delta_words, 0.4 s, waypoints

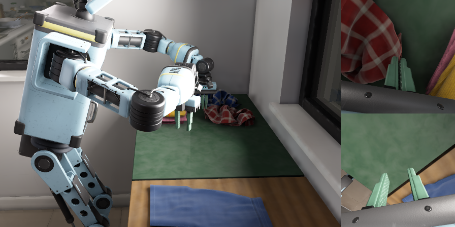R 48 571 1268, -1 100 0, 89 1 -46, 35. L 168 671 1732, 1 100 -4, -100 1 1, 2. Base. Camera 1533, 0 38 93, 100 0 0

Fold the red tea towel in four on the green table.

R down 1 L right 11 up 71 near 9 tipnear 5 ccw 2 tipright 1 close 2 B500500500
